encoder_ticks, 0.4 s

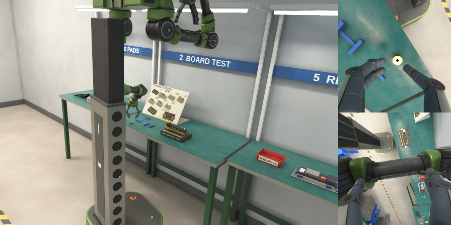R joints -2 77 129 -1 113 1, 266 -212 1620, 0 0 -100, 100 0 0, 126, tips 0 -75 146, 12 74 147, -12 74 147. L joints 23 -15 95 -32 -104 -54, 266 360 870, 0 -1 -100, -87 50 -1, 37, tips 0 28 145, 12 -26 146, -12 -27 146. Torso joints 823. Base. Camera -719 -1320 1572, 60 73 -32, 79 -61 6
2027,2929,3520,2033,3336,2058,126,0,-75,146,12,74,147,-12,74,147,2314,1873,3127,1689,867,1431,37,0,28,145,12,-26,146,-12,-27,146,823,0,0,2048

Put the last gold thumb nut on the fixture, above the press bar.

2027,2929,3521,2034,3335,2059,126,0,-75,146,12,74,147,-12,74,147,2348,1886,3096,1698,871,1466,37,0,28,145,12,-27,146,-12,-27,146,823,0,0,2048
